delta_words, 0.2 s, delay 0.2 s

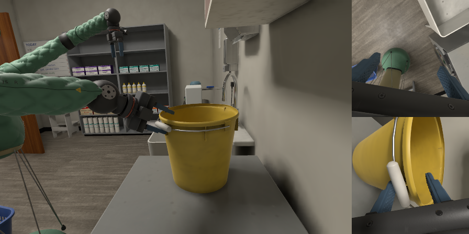R -42 172 585, 74 50 46, 43 -87 26, 57. L -346 -83 1199, 0 100 0, 63 0 -78, 110. Camera 1277, -2 26 96, 100 6 0

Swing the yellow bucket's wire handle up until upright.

R right 2 up 37 away 1 close 1 L right 0 tipaway 0
